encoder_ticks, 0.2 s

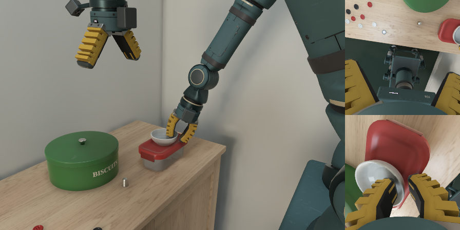R joints -8 36 -14 118 0 9 55, 545 -168 893, 30 18 -94, -81 -47 -35, 19. L joints -18 25 2 90 -20 73 26, 542 97 1148, 0 0 -100, 0 -100 0, 87. Torso joints 97. Camera 130 497 1248, 51 -78 -35, -83 -56 3
1957,2460,1888,3388,2043,2147,2675,19,1848,2334,2066,3067,1815,2881,2349,87,97

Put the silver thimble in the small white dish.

1951,2441,1882,3396,2042,2157,2675,17,1847,2333,2066,3068,1815,2880,2349,87,97
